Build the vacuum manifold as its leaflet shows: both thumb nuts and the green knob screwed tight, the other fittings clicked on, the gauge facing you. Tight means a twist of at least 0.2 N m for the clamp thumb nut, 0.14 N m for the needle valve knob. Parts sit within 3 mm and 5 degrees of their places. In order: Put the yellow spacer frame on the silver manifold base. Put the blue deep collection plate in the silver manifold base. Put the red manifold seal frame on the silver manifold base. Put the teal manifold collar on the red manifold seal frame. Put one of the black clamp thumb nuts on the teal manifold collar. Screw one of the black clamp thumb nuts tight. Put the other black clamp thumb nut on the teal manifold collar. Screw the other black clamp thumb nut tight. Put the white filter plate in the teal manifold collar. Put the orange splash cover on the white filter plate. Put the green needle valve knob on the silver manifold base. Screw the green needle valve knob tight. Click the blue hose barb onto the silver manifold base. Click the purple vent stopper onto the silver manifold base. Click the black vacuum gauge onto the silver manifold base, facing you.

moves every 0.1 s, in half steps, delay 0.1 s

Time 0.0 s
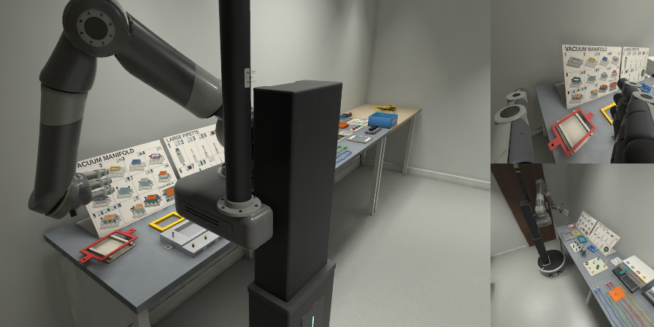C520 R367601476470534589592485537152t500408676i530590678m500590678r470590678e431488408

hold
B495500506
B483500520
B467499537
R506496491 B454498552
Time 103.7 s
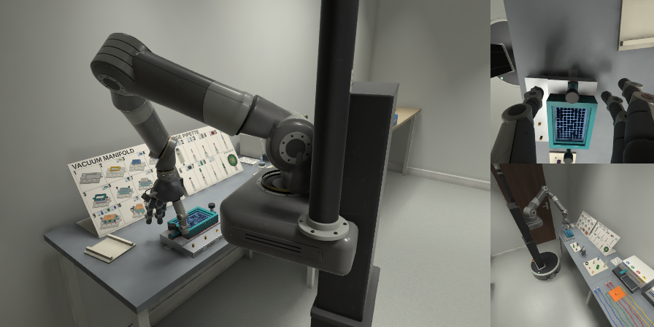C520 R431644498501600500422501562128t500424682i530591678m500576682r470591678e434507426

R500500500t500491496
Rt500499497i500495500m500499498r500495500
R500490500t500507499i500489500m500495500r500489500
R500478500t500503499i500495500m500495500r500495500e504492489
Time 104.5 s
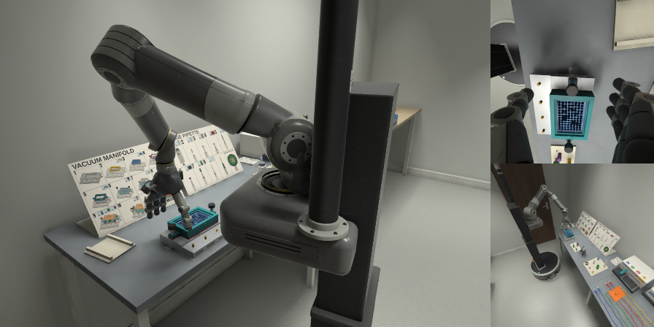C520 R431636498500600500422500562143t500416676i530582678m500582678r470582678e436503423

R500436500t500508502i500495501m500495501r500496501
R500450500t500520503i500489502m500490502r500490502
R500466500t500502500i500499500m500499500r500499500
R500480502t500493498i500505499m500503499r500504499
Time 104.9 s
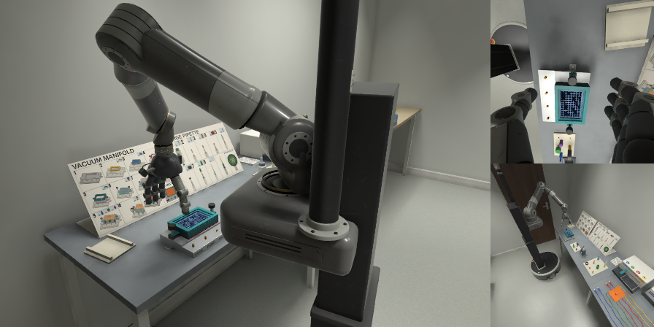C520 R432622498500600500422500562129t500425679i530575679m500577680r470576680e442494419

R500490502t500488497m500506498r500506498
hold
hold
hold
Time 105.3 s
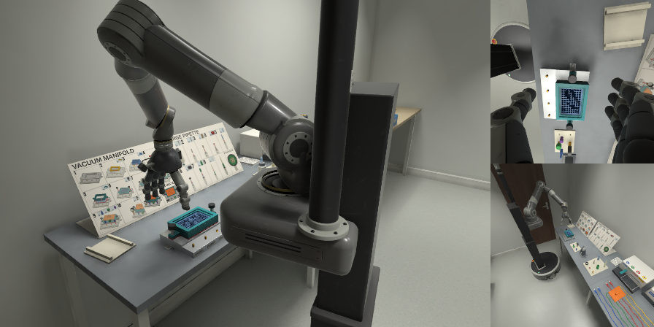C520 R432619498501600500422501562138t500419677i530579678m500580678r470579678e443493418

B500500502
B500500506
B500500513
B500500521
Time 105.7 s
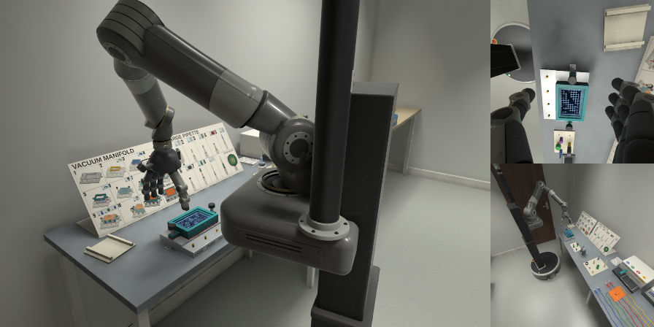C520 R431619497501600500421501561139t500418676i530580678m500580678r470580678e443493418

R498500498 B500500528
B500500534
B500500540
B500500546
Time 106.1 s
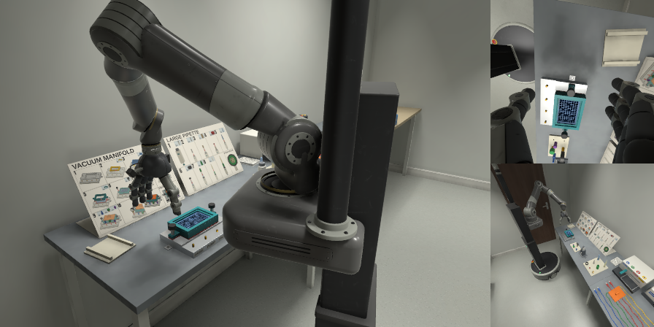C520 R424619487501600500416501554139t500418676i530580678m500580678r470580678e443493410

B500500552
B500500558
B500500563
R500500498 B499500567
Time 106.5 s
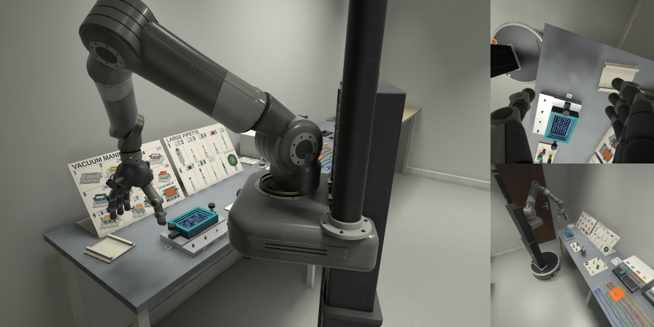C520 R413619468501600500408501539139t500418676i530580678m500580678r470580678e445493396

B499500570
B500500574
B500500578
B500500580
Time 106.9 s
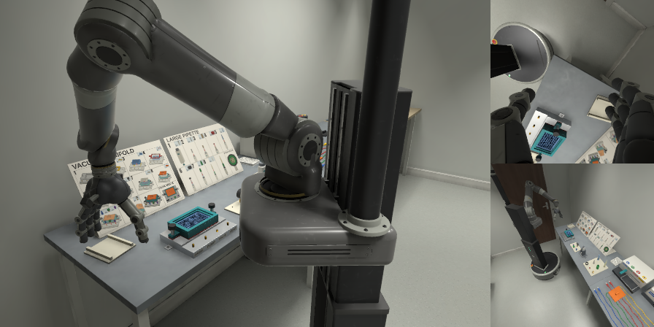C520 R405619439501600500402501518139t500418676i530580678m500580678r470580678e451493377

R500498500 B500500581
B499500583
B499500584
B500500584
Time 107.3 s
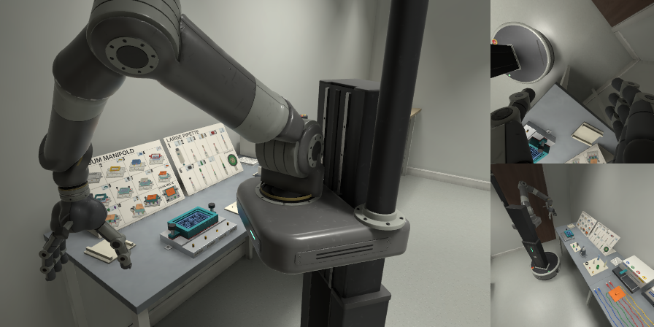C520 R404619406501600500400501493139t500418676i530580678m500580678r470580678e464493358

B500500583
B499500582
B499500580
B500500578
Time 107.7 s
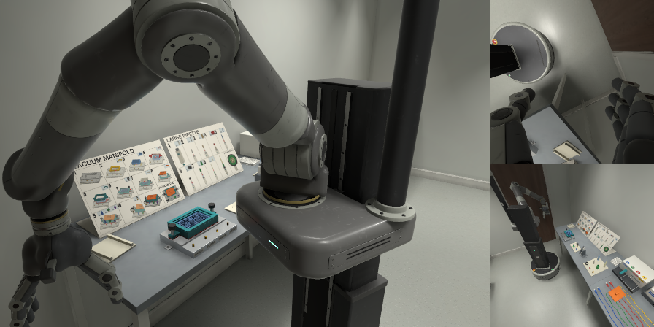C520 R410619374501600501405501468139t500418676i530580678m500580678r470580678e481493342

B500500575
B500500571
B500500568
B500500563
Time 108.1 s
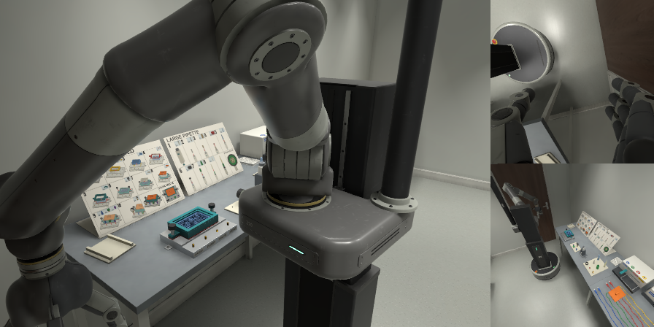C520 R423619347500600501415501448139t500418676i530580678m500580678r470580678e500493331

B499500558
B499500553
B500500548
B500500541
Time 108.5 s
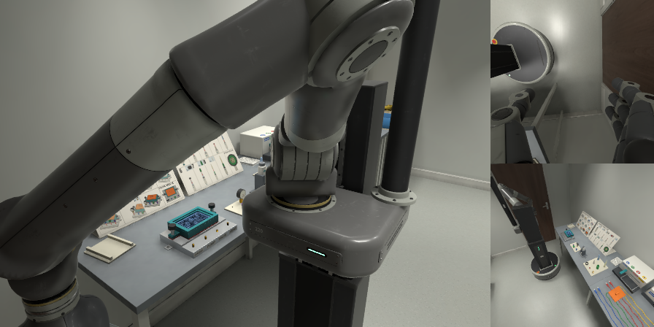C520 R437619329500600501425501434139t500418676i530580678m500580678r470580678e516493326

B500500534
R500500502 B500500528
B500500522
R498500502 B500500515
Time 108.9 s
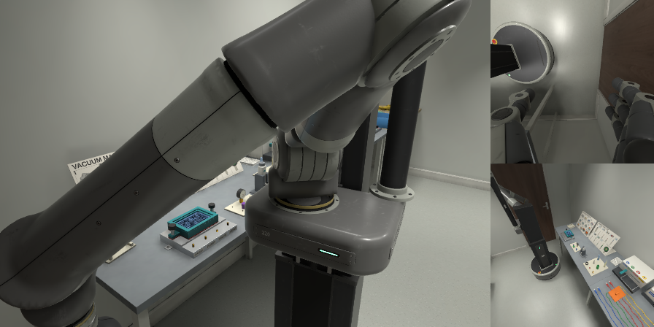C520 R446619319500600501432501427139t500418676i530580678m500580678r470580678e526493325

B500500508
R498500502 B498500502
B493500500
B487500500
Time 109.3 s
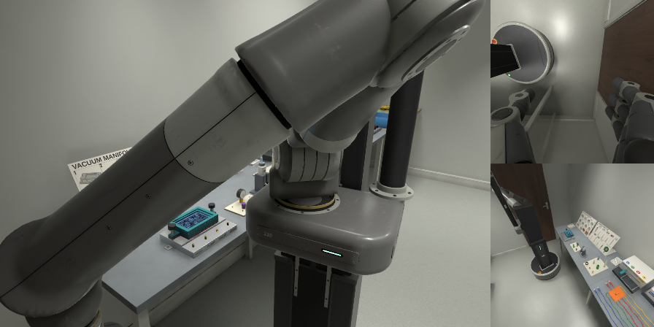C520 R448619318500600501434501425139t500418676i530580678m500580678r470580678e529493325

B480500500
B473500501
B466500502
B460500502
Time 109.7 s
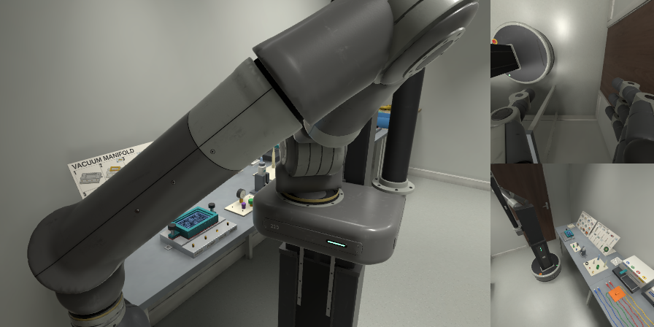C520 R453619327500600501434501425139t500418676i530580678m500580678r470580678e532493332

B454500502
B449500501
B445500501
B441500501
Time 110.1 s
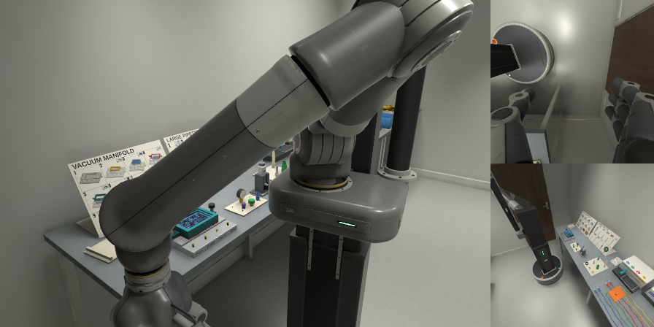C520 R464619345500600501434501425139t500418676i530580678m500580678r470580678e543493349

B437500501
B433500501
B431500501
B430500501
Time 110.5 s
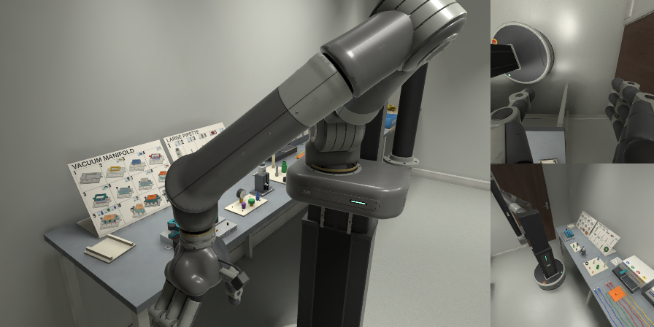C520 R478619369500600501434501425139t500418676i530580678m500580678r470580678e556493373

B429500501
B428500501
B429500500
B430500500
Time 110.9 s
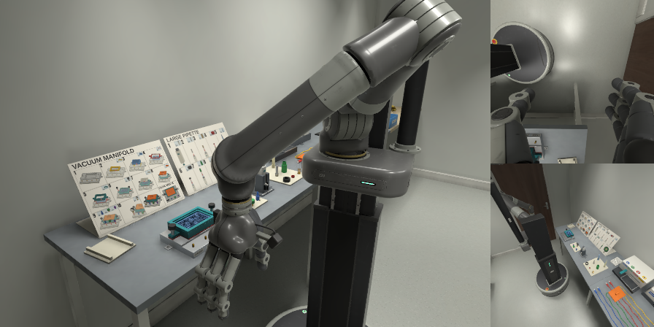C520 R494619396500600501434501425139t500418676i530580678m500580678r470580678e572493400

B432500501
B434500501
B437500501
B441500500
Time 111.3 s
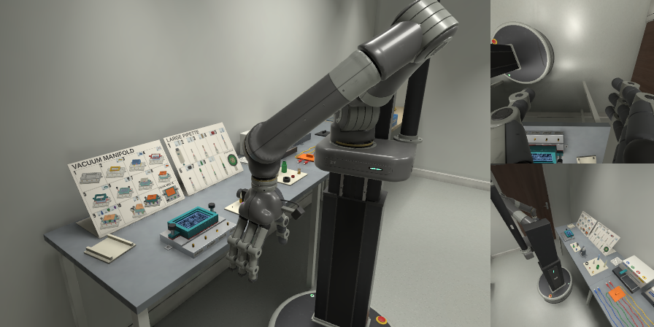C520 R509619422500600501434501425139t500418676i530580678m500580678r470580678e587493426

B446500500
B451500501
B456500501
B462500500
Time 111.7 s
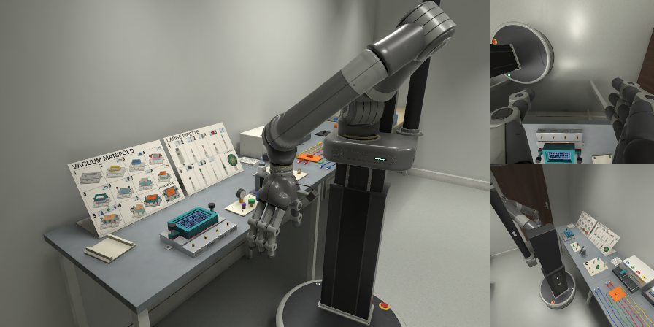C520 R521619442500600500434500425139t500418676i530580678m500580678r470580678e599493447

B468500500
B474500500
B481500500
B488500500
